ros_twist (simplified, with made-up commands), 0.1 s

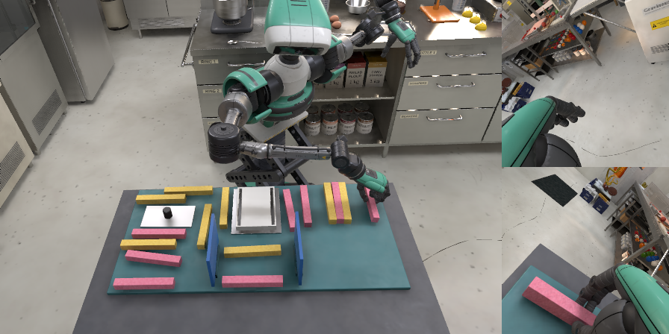R 594 -153 41, 5 4 -100, 70 71 6, 15, tips 15 32 124, 23 61 125, 6 62 125, -10 43 56, -22 42 51. L 337 312 249, 0 0 -100, -100 0 0, 96, tips 15 12 123, 21 -106 124, 4 -106 125, -13 -107 122, -28 -104 102. Base. Camera 1005 -956 933, -58 47 -66, 66 75 -5

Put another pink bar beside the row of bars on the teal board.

right_twist: {linear: {x: 0.000, y: 0.005, z: -0.013}, angular: {x: 0.00, y: 0.00, z: 0.00}}
right_gripper: {position: 0.000}
right_thumb: {thumb_x: 0.000, thumb_y: 0.000, thumb_z: 0.000}
right_index: {index_x: 0.000, index_y: 0.000, index_z: 0.000}
right_middle: {middle_x: 0.000, middle_y: 0.000, middle_z: 0.000}
right_ring: {ring_x: 0.000, ring_y: 0.000, ring_z: 0.000}
right_little: {little_x: 0.000, little_y: 0.000, little_z: 0.000}
left_twist: {linear: {x: 0.000, y: 0.000, z: 0.000}, angular: {x: 0.00, y: 0.00, z: 0.00}}
left_gripper: {position: 0.096}
left_thumb: {thumb_x: 0.000, thumb_y: 0.000, thumb_z: 0.000}
left_index: {index_x: 0.000, index_y: 0.000, index_z: 0.000}
left_middle: {middle_x: 0.000, middle_y: 0.000, middle_z: 0.000}
left_ring: {ring_x: 0.000, ring_y: 0.000, ring_z: 0.000}
left_little: {little_x: 0.000, little_y: 0.000, little_z: 0.000}
cmd_vel: {linear: {x: 0.000, y: 0.000}, angular: {z: 0.00}}
